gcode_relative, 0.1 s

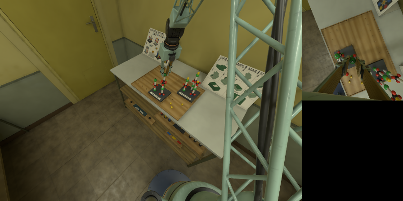R 724 432 220, 10 9 -99, 65 -76 0, 26. Base. Camera 48 241 784, 54 25 -80, 42 -91 0

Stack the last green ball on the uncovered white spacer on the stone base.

G91 G1 X-0.3 Y0.0 Z-0.5 A0.0 B0.0 C0.0 S38.7
